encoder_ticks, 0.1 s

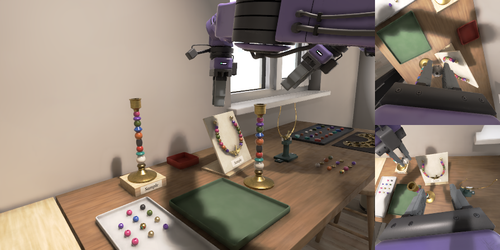R joints 104 47 95 139 -82 -111 -57, 441 -95 286, 71 5 -71, 7 -100 0, 60. L joints 99 9 92 58 -46 -122 -44, 602 37 242, 5 6 -100, 70 -71 -1, 27. Torso joints 760. Base. Camera 191 621 332, 66 -72 -22, -74 -67 -5
3228,2588,3129,3634,1118,789,1399,60,3178,2145,3091,2710,1521,661,1550,27,760,0,0,2048

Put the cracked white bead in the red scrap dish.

3228,2586,3129,3633,1119,788,1400,60,3175,2104,3090,2648,1505,671,1536,22,760,0,0,2048
